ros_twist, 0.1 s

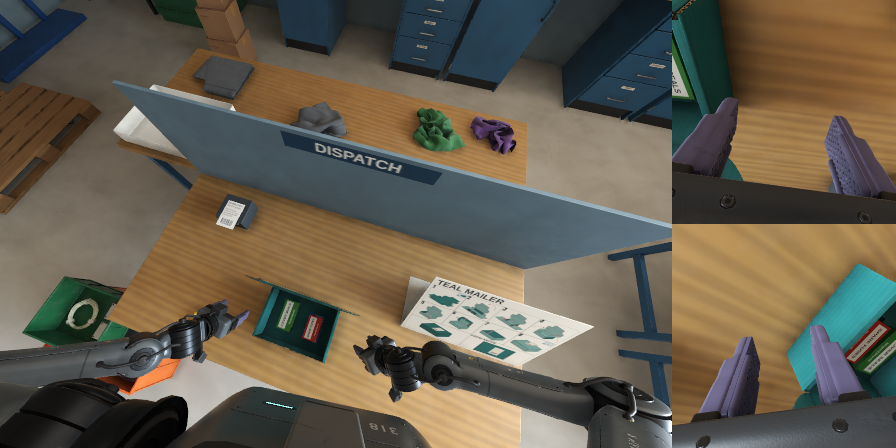R 130 -96 924, 5 33 -94, -60 77 24, 44. L 159 343 923, 33 -8 -94, 24 97 1, 73. Base. Head 10 69. Camera 215 10 1720, 36 6 -93, 18 -98 0

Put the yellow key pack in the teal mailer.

right_twist: {linear: {x: 0.000, y: 0.000, z: 0.000}, angular: {x: 0.00, y: 0.00, z: 0.00}}
right_gripper: {position: 0.044}
left_twist: {linear: {x: -0.068, y: 0.181, z: -0.026}, angular: {x: -0.01, y: 0.04, z: -1.27}}
left_gripper: {position: 0.075}
cmd_vel: {linear: {x: 0.000, y: 0.000}, angular: {z: 0.00}}
head: {pan: 0.00, tilt: 0.00}
